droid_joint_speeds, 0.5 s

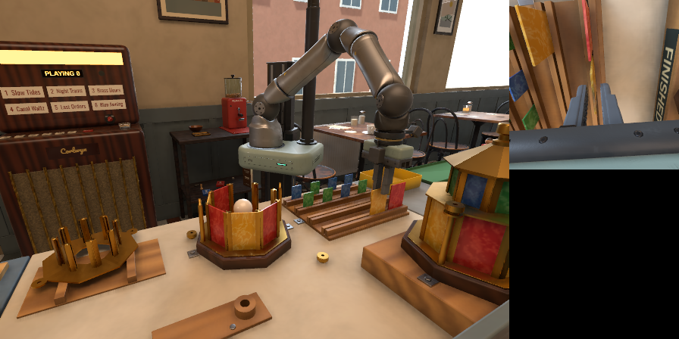R joints -88 47 -43 94 38 55 68, 334 475 89, 0 0 -100, 60 80 0, 16. Torso joints 535. Base. Camera 1059 485 362, -84 -45 -32, -46 89 -2

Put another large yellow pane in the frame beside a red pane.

[0.00, 0.01, 0.00, 0.00, 0.00, -0.01, 0.00, 1.00, 0.000, 0.000, 0.000, 0.000]
